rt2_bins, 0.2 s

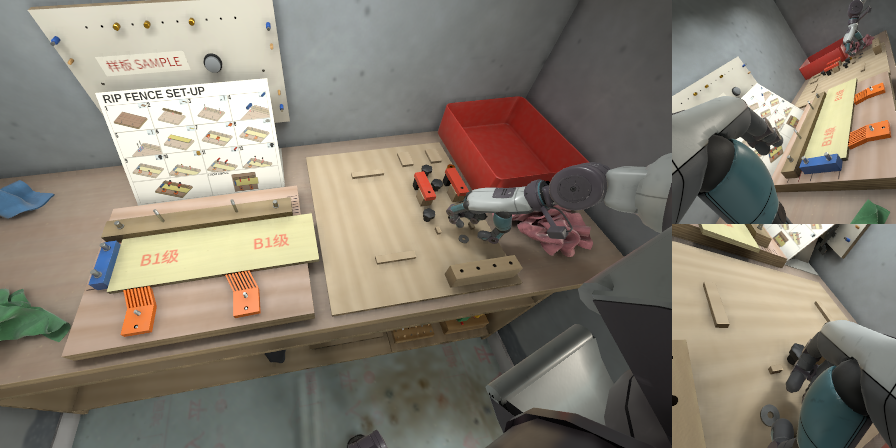R 364 -531 45, 2 2 -100, 88 46 3, 20, tips 24 30 133, 25 86 135, 9 54 93. L 635 511 241, 9 -33 -94, -22 91 -35, 119, tips 21 14 152, 30 -130 154, 6 -130 154. Base. Head -27 54. Camera 142 -34 656, 53 -27 -81, -46 -89 0

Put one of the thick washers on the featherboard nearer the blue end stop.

0 128 131 113 128 128 128 212 128 128 128 128 128 128 128 128 128 128 128 128 128 128 128 0 128 128 128 128 128 128 128 128 128 128 128 128 128 128
